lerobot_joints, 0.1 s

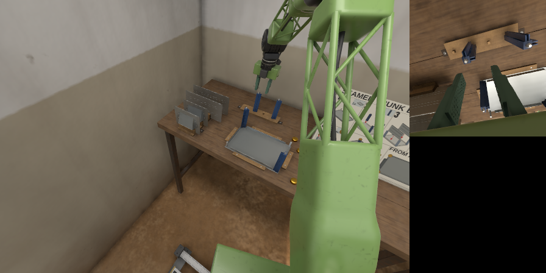R joints -11 39 91 0 49 30, 895 169 164, 0 0 -100, -32 -95 0, 44. Torso joints 605. Camera 17 217 706, 66 19 -73, 28 -96 0
{"j1.pos": -11.4, "j2.pos": 39.2, "j3.pos": 91.4, "j4.pos": 0.3, "j5.pos": 49.4, "j6.pos": 29.5, "grip.pos": 42, "t1.pos": 604.7}

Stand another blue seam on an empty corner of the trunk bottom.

{"j1.pos": -11.5, "j2.pos": 40.8, "j3.pos": 88.6, "j4.pos": 0.4, "j5.pos": 50.2, "j6.pos": 29.7, "grip.pos": 42, "t1.pos": 604.7}
